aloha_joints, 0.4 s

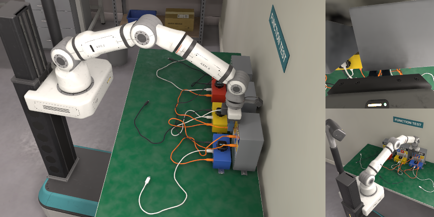R joints 7 59 59 0 62 -15, 761 -86 125, 0 0 -100, 14 -99 0, 9. Torso joints 540. Base. Camera 719 -1058 1090, -17 71 -68, 97 23 0
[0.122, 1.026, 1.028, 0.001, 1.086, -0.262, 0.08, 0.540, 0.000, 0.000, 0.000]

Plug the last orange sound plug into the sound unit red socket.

[0.118, 1.059, 0.962, 0.008, 1.096, -0.261, 0.00, 0.540, 0.000, 0.000, 0.000]
